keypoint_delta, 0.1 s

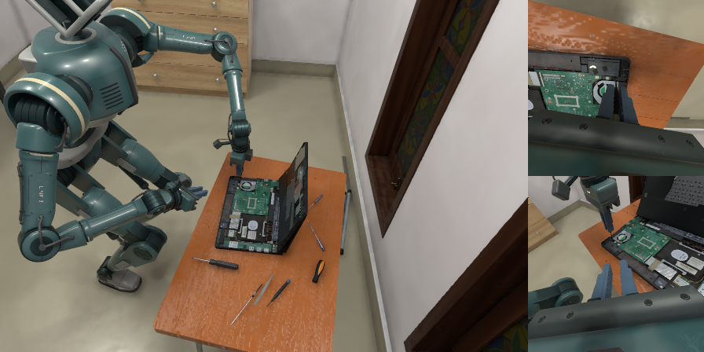R -168 938 841, 57 47 67, 76 0 -65, 14. L -44 998 1008, 0 100 1, 24 -1 97, 9. Base. Camera 1069, 4 71 70, 100 -5 0

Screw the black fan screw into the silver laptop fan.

R500500500 L500500501487500491512500509 B500500500
